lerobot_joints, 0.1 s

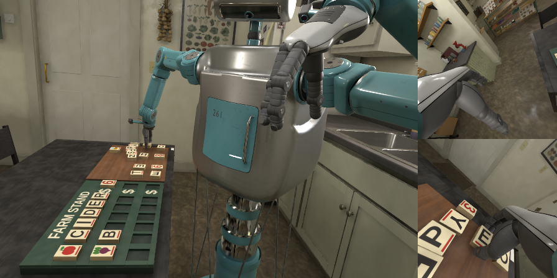R joints 63 108 -136 87 49 -34 151, -34 -725 788, 0 0 -100, -63 -78 0, 48, tips 15 14 125, 21 77 126, 4 77 125. L joints 67 73 -18 131 83 -105 46, 387 339 1183, 0 0 -100, -100 0 0, 96, tips 15 12 123, 21 -106 124, 4 -106 125. Torso joints 320. Base. Camera 709 509 1234, -68 -69 -27, -73 68 9
{"right_j1.pos": 63.3, "right_j2.pos": 108.0, "right_j3.pos": -136.0, "right_j4.pos": 87.2, "right_j5.pos": 48.7, "right_j6.pos": -34.1, "right_j7.pos": 150.6, "right_grip.pos": 50, "right_thumb_x.pos": 15.2, "right_thumb_y.pos": 13.8, "right_thumb_z.pos": 124.8, "right_index_x.pos": 20.8, "right_index_y.pos": 77.4, "right_index_z.pos": 125.9, "right_middle_x.pos": 4.2, "right_middle_y.pos": 77.1, "right_middle_z.pos": 125.5, "left_j1.pos": 67.4, "left_j2.pos": 73.2, "left_j3.pos": -17.5, "left_j4.pos": 130.6, "left_j5.pos": 82.8, "left_j6.pos": -105.4, "left_j7.pos": 45.6, "left_grip.pos": 100, "left_thumb_x.pos": 15.2, "left_thumb_y.pos": 12.0, "left_thumb_z.pos": 123.1, "left_index_x.pos": 21.2, "left_index_y.pos": -105.7, "left_index_z.pos": 124.2, "left_middle_x.pos": 4.1, "left_middle_y.pos": -106.2, "left_middle_z.pos": 125.3, "t1.pos": 320.0, "forward.pos": 0.0, "left.pos": 0.0, "turn_left.pos": 0.0}

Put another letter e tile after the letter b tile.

{"right_j1.pos": 61.2, "right_j2.pos": 113.0, "right_j3.pos": -128.8, "right_j4.pos": 94.4, "right_j5.pos": 46.8, "right_j6.pos": -39.7, "right_j7.pos": 148.4, "right_grip.pos": 32, "right_thumb_x.pos": 16.2, "right_thumb_y.pos": 34.9, "right_thumb_z.pos": 120.8, "right_index_x.pos": 20.7, "right_index_y.pos": 64.4, "right_index_z.pos": 122.9, "right_middle_x.pos": 4.2, "right_middle_y.pos": 70.1, "right_middle_z.pos": 123.5, "left_j1.pos": 67.4, "left_j2.pos": 73.2, "left_j3.pos": -17.5, "left_j4.pos": 130.6, "left_j5.pos": 82.7, "left_j6.pos": -105.3, "left_j7.pos": 45.6, "left_grip.pos": 100, "left_thumb_x.pos": 15.2, "left_thumb_y.pos": 12.0, "left_thumb_z.pos": 123.1, "left_index_x.pos": 21.2, "left_index_y.pos": -105.7, "left_index_z.pos": 124.2, "left_middle_x.pos": 4.1, "left_middle_y.pos": -106.2, "left_middle_z.pos": 125.3, "t1.pos": 320.1, "forward.pos": -0.1, "left.pos": -0.1, "turn_left.pos": 0.0}
